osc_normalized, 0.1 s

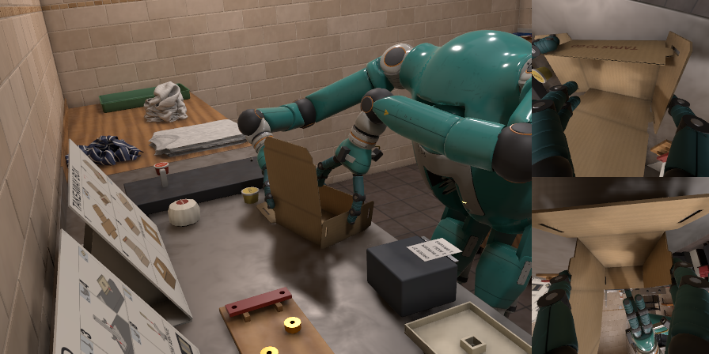R 506 -85 61, -11 76 -64, -99 -15 0, 126, tips 0 -77 145, 12 74 147, -12 73 147. L 472 35 83, 31 -30 -90, -6 94 -33, 119, tips 0 70 145, 12 -66 146, -12 -66 146. Base. Camera 1003 915 542, -36 -86 -36, -90 42 -10

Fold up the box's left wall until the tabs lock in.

[0.000, 0.000, 0.000, 0.000, 0.000, 0.000, -1.00, 0.000, 0.000, 0.000, 0.000, 0.000, 0.000, 0.000, 0.000, 0.000, -0.002, 0.005, -0.006, 0.000, 0.000, 0.000, -0.64, 0.000, 0.000, 0.000, 0.000, 0.000, 0.000, 0.000, 0.000, 0.000, 0.000, 0.000, 0.000]
